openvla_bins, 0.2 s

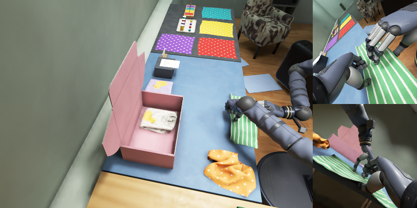R 472 63 966, -75 36 55, -64 -59 -49, 41, tips 15 19 124, 21 74 125, 4 74 126, -13 75 121, -27 78 110. L 396 60 989, 0 67 74, -20 73 -65, 36, tips 15 -21 124, 21 -72 125, 4 -73 125, -13 -73 122, -27 -75 109. Base. Camera 1588, -1 -68 -73

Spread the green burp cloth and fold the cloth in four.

129 129 129 128 128 128 87 128 130 128 128 125 128 128 124 128 128 125 128 128 126 128 128 128 128 128 128 128 97 128 128 128 128 128 128 128 128 128 128 128 128 128 128 128 128 128 128
